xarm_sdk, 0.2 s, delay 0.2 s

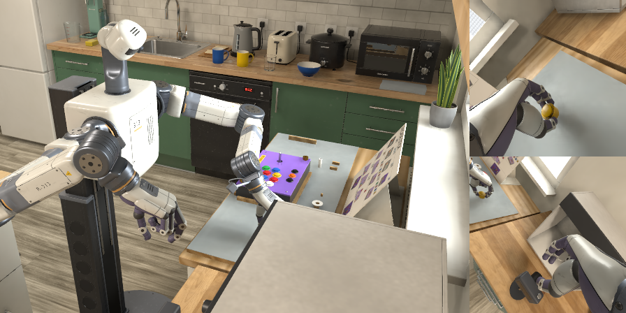R 421 -480 317, 0 0 -100, 94 35 0, 35, tips 15 22 124, 23 72 126, 6 72 125, -10 41 66, -21 39 60. L 561 -30 50, 0 0 -100, -96 28 0, 22, tips 15 -29 124, 24 -65 125, 5 -67 124, -10 -40 61, -21 -39 55. Camera 796 -1181 897, -26 85 -45, 95 31 2
right.set_servo_cartesian([420.9, -480.4, 317.0, -179.9, 0.2, 110.4])
right.set_gripper_position(308)
right.move_thumb(15.2, 22.0, 124.0)
right.move_index(23.3, 71.8, 125.6)
right.move_middle(5.8, 71.8, 125.1)
right.move_ring(-9.6, 40.7, 65.6)
right.move_little(-21.4, 38.7, 59.6)
left.set_servo_cartesian([561.2, -30.4, 50.3, -179.9, 0.2, -106.3])
left.set_gripper_position(193)
left.move_thumb(15.0, -29.1, 123.7)
left.move_index(24.0, -65.3, 124.9)
left.move_middle(5.5, -66.6, 124.3)
left.move_ring(-9.7, -39.7, 61.0)
left.move_little(-20.5, -39.0, 55.0)

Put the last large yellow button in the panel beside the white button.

right.set_servo_cartesian([420.5, -479.9, 317.3, -179.9, 0.2, 110.4])
right.set_gripper_position(312)
right.move_thumb(15.8, 21.2, 124.8)
right.move_index(23.6, 72.6, 125.6)
right.move_middle(5.8, 72.2, 125.1)
right.move_ring(-9.7, 40.8, 65.2)
right.move_little(-21.3, 38.6, 59.7)
left.set_servo_cartesian([526.4, 54.1, 88.5, -179.8, 0.3, -120.0])
left.set_gripper_position(61)
left.move_thumb(16.3, -46.6, 118.0)
left.move_index(22.6, -55.6, 122.2)
left.move_middle(5.4, -57.5, 122.3)
left.move_ring(-9.7, -39.7, 58.0)
left.move_little(-21.0, -40.0, 51.9)
